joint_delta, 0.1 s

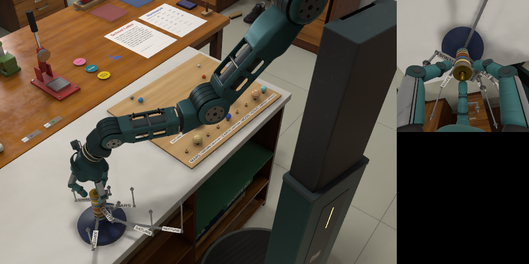R joints -71 32 59 -11 -53 -163, 276 508 160, 0 0 -100, -54 -84 0, 45, tips 0 -31 152, 26 15 152, -26 15 152. Torso joints 835. Base. Camera -528 790 1167, 56 -46 -69, -62 -78 2

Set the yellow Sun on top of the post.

R500500500500500500503t500499500i501501500m499501500
